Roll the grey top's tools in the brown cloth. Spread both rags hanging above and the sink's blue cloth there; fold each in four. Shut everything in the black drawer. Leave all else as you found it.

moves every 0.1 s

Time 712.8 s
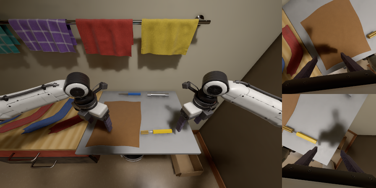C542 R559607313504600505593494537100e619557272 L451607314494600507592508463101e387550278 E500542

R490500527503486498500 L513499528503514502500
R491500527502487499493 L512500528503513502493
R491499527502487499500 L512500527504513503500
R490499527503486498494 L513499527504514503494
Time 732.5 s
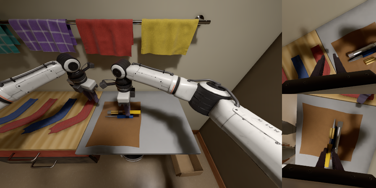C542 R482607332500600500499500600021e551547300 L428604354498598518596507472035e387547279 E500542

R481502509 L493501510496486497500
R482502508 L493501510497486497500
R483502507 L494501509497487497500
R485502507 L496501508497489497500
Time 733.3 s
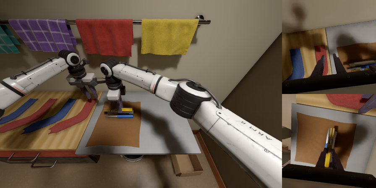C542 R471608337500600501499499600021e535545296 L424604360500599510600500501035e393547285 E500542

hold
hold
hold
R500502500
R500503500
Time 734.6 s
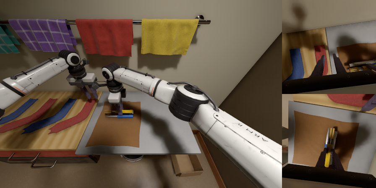C542 R471613337500600500499500600021e534547296 L424604360500599510600500501035e393547285 E500542

R500505500
R500505500
hold
hold
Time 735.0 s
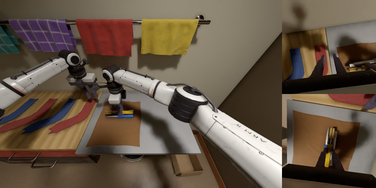C542 R471614337500600500500500600021e534548296 L424604360500599510600500501035e393547285 E500542

hold
R500501501500500500514
hold
hold
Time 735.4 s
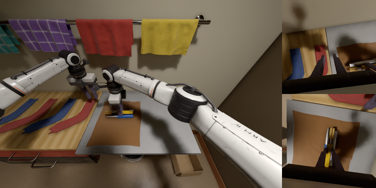C542 R471614337500600500499500600021e533548295 L424604360500599510600500501035e393547285 E500542

hold
hold
hold
hold
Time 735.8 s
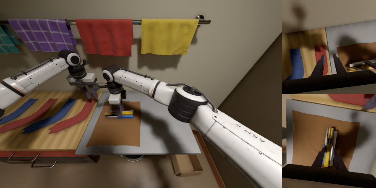C542 R471615337500600500499500600035e533548295 L424604360500599510600500501035e393547285 E500542

hold
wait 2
R500494500 L501501500
R501488501 L503501501
R502484502500499500500 L505502502
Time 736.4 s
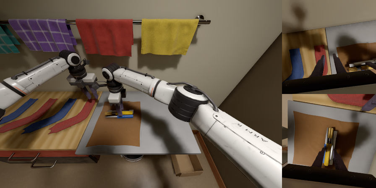C542 R471612337500600500499500600035e534547296 L425605360500599510600500501035e394547285 E500542

R504482503500500500500 L506503502
R506486506500506501500 L505503501
R508492508501512501500e509494504 L505503501
R510497509501515500500 L506503502
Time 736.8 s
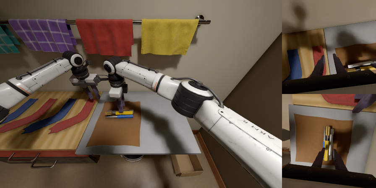C542 R474606340499600501508500600035e536544297 L427606360500599510600500501035e395548286 E500542

R511500509501515500500 L505503502
R511501509501515501500 L505503501
R510501509501516501500 L505503501
R511501510501516500500 L505503502
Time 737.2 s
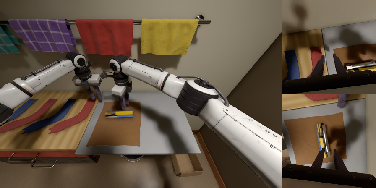C542 R478606344499600502532498595035e540544298 L430607361500599510600500501035e397549287 E500542

R511500510501515500500 L504503502
R511500510501515501500 L505503502
R511501509501515501500 L505503501
R511501509501515500500 L505503501
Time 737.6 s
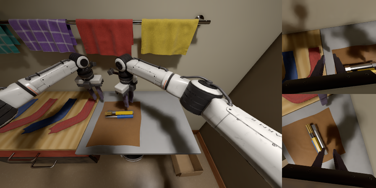C542 R483607348498600504553497585035e543545299 L432608362500599510600500501035e398549288 E500542

R511500509501515500500 L504503501
R511500509501515501500 L504503502
R511501509501515501500 L505503502
R511501510501515500500 L506503501
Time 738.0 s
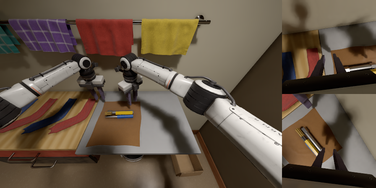C542 R488607352499600506571497570035e546545300 L434610363500599510600500501035e400550289 E500542

R510501510501515500500e505497500 L505503501
R507503509501515501500 L505504501e502497502
R506506508501516501500 L507505501e503498502
R503508507501515501500 L507505501
